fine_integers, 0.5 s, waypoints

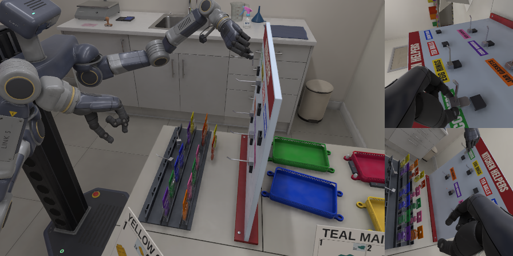R 427 -261 391, 29 0 -96, 55 82 17, 15, tips 15 25 125, 15 67 126, 6 43 75, -10 40 66, -21 39 59. L 740 211 434, 85 -1 -53, 2 100 0, 6, tips 16 -32 124, 16 -61 125, 6 -45 63, -10 -43 56, -22 -42 51. Base. Camera 705 -726 788, -15 78 -60, 98 18 0
42659,-26111,39068,8622,27257,1297,1550,1464,2495,12464,1527,6744,12558,611,4345,7464,-1007,4028,6576,-2149,3893,5936,74035,21055,43380,183,21295,-92,618,1555,-3152,12416,1642,-6084,12520,632,-4455,6268,-1003,-4337,5550,-2197,-4157,5111,0,0,0

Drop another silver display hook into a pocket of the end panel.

42692,-26110,39054,8621,27267,1290,1541,1473,2484,12466,1508,6790,12563,605,4338,7465,-1012,4036,6560,-2116,3926,5917,76022,21217,43434,112,21317,-27,0,1730,-4885,11818,1857,-4471,11913,631,-4457,6259,-1016,-4367,5526,-2151,-4157,5153,0,5,-1
